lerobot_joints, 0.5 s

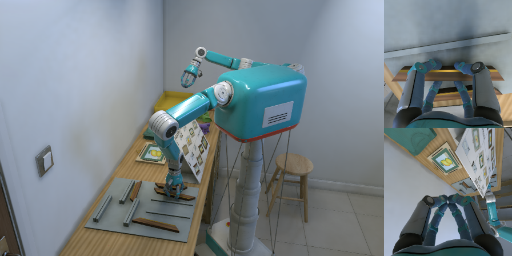R joints 85 5 -47 52 91 -80 -89, 491 144 398, -13 57 -81, -81 41 41, 5, tips 0 -9 124, 9 0 123, 0 9 123, -9 0 123. L joints -37 83 -38 122 -154 39 138, 43 472 23, 0 2 -100, 9 100 2, 38, tips 0 26 123, 25 0 123, 0 -26 123, -26 0 123. Torso joints 581. Base. Camera -1107 1143 1079, 74 -49 -46, -54 -84 4
{"right_j1.pos": 85.0, "right_j2.pos": 5.3, "right_j3.pos": -46.6, "right_j4.pos": 52.4, "right_j5.pos": 90.9, "right_j6.pos": -80.3, "right_j7.pos": -89.2, "right_grip.pos": 4, "right_thumb_x.pos": 0.0, "right_thumb_y.pos": -9.5, "right_thumb_z.pos": 123.6, "right_index_x.pos": 9.0, "right_index_y.pos": 0.0, "right_index_z.pos": 123.0, "right_middle_x.pos": 0.0, "right_middle_y.pos": 9.3, "right_middle_z.pos": 123.2, "right_ring_x.pos": -9.0, "right_ring_y.pos": 0.0, "right_ring_z.pos": 123.0, "left_j1.pos": -37.2, "left_j2.pos": 82.6, "left_j3.pos": -38.4, "left_j4.pos": 121.9, "left_j5.pos": -153.8, "left_j6.pos": 38.8, "left_j7.pos": 138.2, "left_grip.pos": 30, "left_thumb_x.pos": 0.0, "left_thumb_y.pos": 25.7, "left_thumb_z.pos": 123.1, "left_index_x.pos": 25.5, "left_index_y.pos": 0.0, "left_index_z.pos": 123.3, "left_middle_x.pos": 0.0, "left_middle_y.pos": -25.6, "left_middle_z.pos": 123.3, "left_ring_x.pos": -26.0, "left_ring_y.pos": 0.0, "left_ring_z.pos": 123.2, "t1.pos": 580.9, "forward.pos": 0.0, "left.pos": 0.0, "turn_left.pos": 0.0}

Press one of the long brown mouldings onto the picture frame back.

{"right_j1.pos": 85.1, "right_j2.pos": 5.2, "right_j3.pos": -46.6, "right_j4.pos": 52.1, "right_j5.pos": 90.9, "right_j6.pos": -80.3, "right_j7.pos": -89.3, "right_grip.pos": 3, "right_thumb_x.pos": 0.0, "right_thumb_y.pos": -9.1, "right_thumb_z.pos": 123.0, "right_index_x.pos": 9.2, "right_index_y.pos": 0.0, "right_index_z.pos": 123.1, "right_middle_x.pos": 0.0, "right_middle_y.pos": 8.7, "right_middle_z.pos": 122.9, "right_ring_x.pos": -9.2, "right_ring_y.pos": 0.0, "right_ring_z.pos": 123.1, "left_j1.pos": -33.8, "left_j2.pos": 91.1, "left_j3.pos": -37.4, "left_j4.pos": 125.0, "left_j5.pos": -144.9, "left_j6.pos": 37.1, "left_j7.pos": 132.5, "left_grip.pos": 15, "left_thumb_x.pos": 0.0, "left_thumb_y.pos": -6.0, "left_thumb_z.pos": 102.5, "left_index_x.pos": -19.5, "left_index_y.pos": 0.0, "left_index_z.pos": 87.3, "left_middle_x.pos": 0.0, "left_middle_y.pos": 19.4, "left_middle_z.pos": 87.3, "left_ring_x.pos": 17.0, "left_ring_y.pos": 0.0, "left_ring_z.pos": 89.2, "t1.pos": 580.9, "forward.pos": -0.1, "left.pos": 0.0, "turn_left.pos": 0.0}
